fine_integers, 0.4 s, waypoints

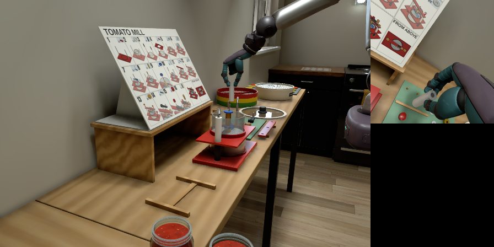R 565 -7 215, 1 0 -100, 100 -6 1, 10, tips 14 34 125, 25 59 126, 7 60 125, -10 41 57, -21 41 52. Base. Camera 195 1102 395, 44 -85 -29, -89 -46 0
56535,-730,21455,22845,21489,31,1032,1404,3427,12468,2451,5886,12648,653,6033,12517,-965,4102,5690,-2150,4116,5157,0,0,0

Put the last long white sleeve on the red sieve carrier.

51783,7835,26628,22179,22228,37,0,1770,5035,11961,2178,4762,12276,592,5379,12252,-968,4181,5604,-2113,4114,5146,-3,17,0
